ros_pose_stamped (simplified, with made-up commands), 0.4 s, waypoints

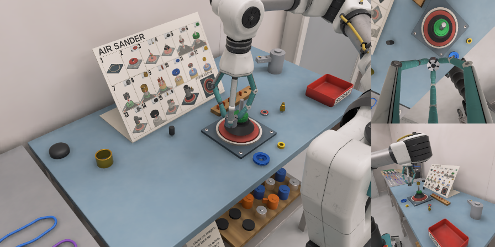R 402 -82 136, 0 1 -100, -99 -16 0, 31, tips 0 -21 199, 19 11 199, -20 11 199. Base. Camera -90 494 705, 60 -51 -62, -65 -76 -1
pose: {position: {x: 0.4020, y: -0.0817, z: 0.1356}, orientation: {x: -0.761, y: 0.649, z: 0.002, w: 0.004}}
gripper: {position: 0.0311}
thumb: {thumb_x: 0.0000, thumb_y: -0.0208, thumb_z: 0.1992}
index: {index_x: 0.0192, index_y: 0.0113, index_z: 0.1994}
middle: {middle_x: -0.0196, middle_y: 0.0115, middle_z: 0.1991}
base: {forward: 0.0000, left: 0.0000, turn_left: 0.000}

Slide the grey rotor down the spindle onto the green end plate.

pose: {position: {x: 0.4422, y: -0.1685, z: 0.1800}, orientation: {x: -0.708, y: 0.706, z: 0.000, w: 0.002}}
gripper: {position: 0.0161}
thumb: {thumb_x: 0.0000, thumb_y: -0.0154, thumb_z: 0.1977}
index: {index_x: 0.0128, index_y: 0.0077, index_z: 0.1977}
middle: {middle_x: -0.0140, middle_y: 0.0080, middle_z: 0.1975}
base: {forward: -0.0001, left: 0.0001, turn_left: 0.000}
